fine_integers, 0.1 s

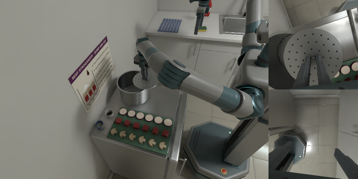R 450 -355 342, 0 0 -100, 0 -100 0, 128. L 648 166 205, -2 -1 -100, -100 2 2, 17. Base. Camera 282 869 939, 38 -57 -73, -88 -47 -9
45033,-35505,34248,-31411,34,11,12800,64780,16560,20462,21887,-22311,-136,1671,0,0,0

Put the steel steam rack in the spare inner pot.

45033,-35516,34251,-31413,34,5,12800,71199,17577,20435,23739,-20494,-79,1,3,-14,-4
